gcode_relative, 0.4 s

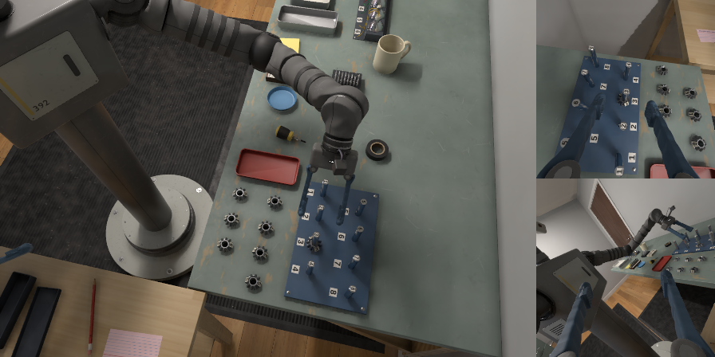R 336 -229 1156, -7 100 -7, 90 3 -43, 124. L 682 296 975, 36 -52 -77, -83 -56 -1, 74. Camera 875 -5 1836, -36 28 -89, 65 76 -3

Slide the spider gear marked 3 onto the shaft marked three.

T2 G91 G1 X-13.2 Y19.6 Z21.0 A0.0 B-0.1 C0.1 S74.3
